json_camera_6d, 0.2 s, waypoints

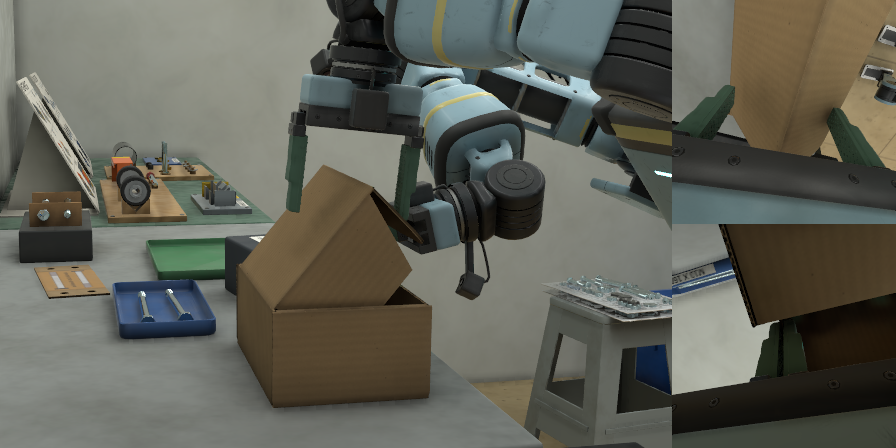R 6 22 1208, -96 24 -17, 21 13 -97, 2. L 12 -20 1063, -11 98 14, 97 8 25, 99. Base. Camera 320, 1 -99 -15
{"right": {"position": [0.006, 0.022, 1.208], "rotation": [0.212, 0.962, 0.170, 0.205, 0.126, -0.971], "gripper": 0.002}, "left": {"position": [0.012, -0.020, 1.063], "rotation": [-0.236, -0.160, 0.959, 0.965, 0.077, 0.250], "gripper": 0.099}, "base": [0.000, 0.000, 0.000]}

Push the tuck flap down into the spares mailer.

{"right": {"position": [0.006, 0.022, 1.208], "rotation": [0.212, 0.962, 0.170, 0.205, 0.126, -0.971], "gripper": 0.022}, "left": {"position": [0.010, -0.009, 1.063], "rotation": [-0.236, -0.153, 0.960, 0.959, 0.123, 0.255], "gripper": 0.065}, "base": [0.000, 0.000, 0.000]}
